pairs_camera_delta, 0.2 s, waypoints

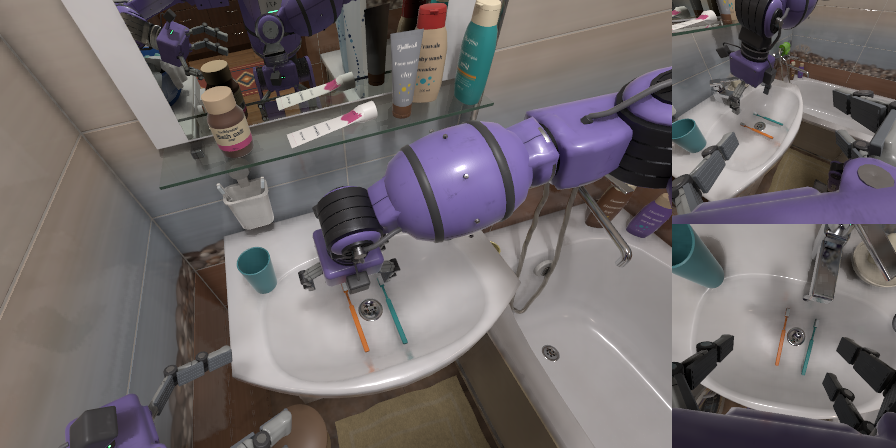R 20 99 612, 2 41 91, 95 -28 11, 128. L -92 192 366, 76 -21 62, 65 33 -68, 128. Camera 1541, -10 -64 -76

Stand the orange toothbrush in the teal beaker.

R: position x=+1 y=+17 z=+44 rotation rx=-0.3 ry=-0.5 rz=+0.3 grip=-40 | L: position x=+0 y=+0 z=+0
